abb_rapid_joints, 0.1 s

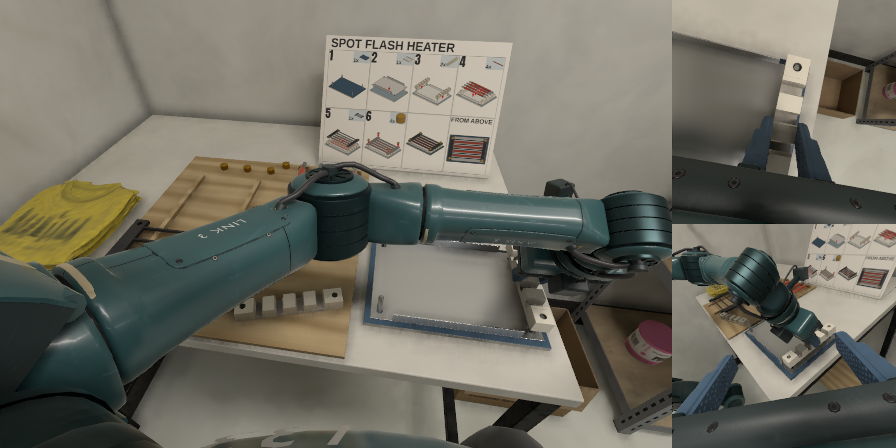R joints 17 33 17 109 -78 93 -47, 436 -244 196, 29 91 -31, 95 -30 0, 110. L joints 75 -10 -83 65 -133 92 90, 532 -102 56, 42 12 -90, 29 -96 1, 25. Torso joints 338. Base. Camera 104 36 471, 66 31 -68, 43 -90 0
T_ROB_R: MoveAbsJ [16.9,32.6,17.4,108.6,-78.4,93.0,-47.0], vmax, fine, tool0;
T_ROB_R: g_MoveTo 110.0;
T_ROB_L: MoveAbsJ [75.2,-9.9,-83.3,65.3,-133.2,91.8,89.7], vmax, fine, tool0;
T_ROB_L: g_MoveTo 25.4;
Set_torso [338.1];
Set_base [0.0,0.0,0.0];

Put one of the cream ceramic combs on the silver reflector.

T_ROB_L: MoveAbsJ [74.7,-9.9,-83.7,65.0,-133.5,91.2,89.8], vmax, fine, tool0;
T_ROB_L: g_MoveTo 0.0;
